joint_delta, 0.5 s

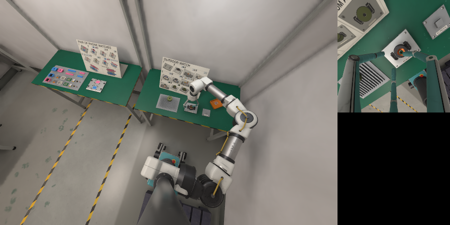R joints 104 18 -110 74 -79 75 28, 612 -1 810, 0 0 -100, -91 -42 0, 62, tips 0 -38 200, 33 19 199, -32 19 200. Torso joints 265. Camera 129 13 1763, 33 13 -93, 35 -94 0

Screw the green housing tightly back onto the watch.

R470319527321515531038502t500499500i501501500m499501500
